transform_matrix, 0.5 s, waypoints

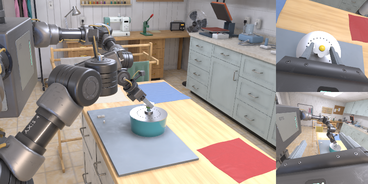R 378 -221 500, -4 100 -7, 93 6 36, 110. L 629 240 154, 68 14 -72, 20 -98 -1, 52. Base. Camera 372 -1037 713, 15 92 -36, 99 -15 2
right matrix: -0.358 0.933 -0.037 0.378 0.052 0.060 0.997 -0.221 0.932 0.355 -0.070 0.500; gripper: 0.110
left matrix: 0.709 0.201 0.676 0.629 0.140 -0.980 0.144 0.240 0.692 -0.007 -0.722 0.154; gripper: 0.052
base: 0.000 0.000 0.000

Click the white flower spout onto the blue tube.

right matrix: -0.358 0.933 -0.037 0.378 0.052 0.060 0.997 -0.222 0.932 0.355 -0.070 0.500
left matrix: 0.708 0.201 0.677 0.628 0.140 -0.980 0.144 0.240 0.692 -0.007 -0.722 0.145; gripper: 0.042
